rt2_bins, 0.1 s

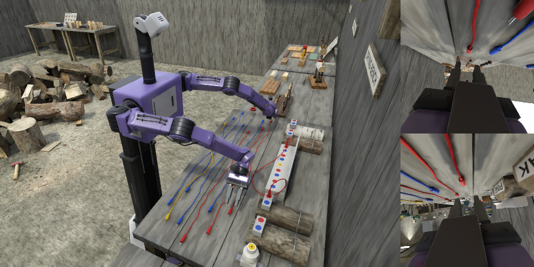R 576 -187 63, 4 -79 -62, 100 6 0, 31. L 525 675 63, -3 79 -62, -100 -4 0, 31. Base. Camera 821 -894 883, -41 74 -53, 88 47 -2

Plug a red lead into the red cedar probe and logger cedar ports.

0 127 129 121 128 128 128 188 128 130 121 128 128 129 188 128 128 128
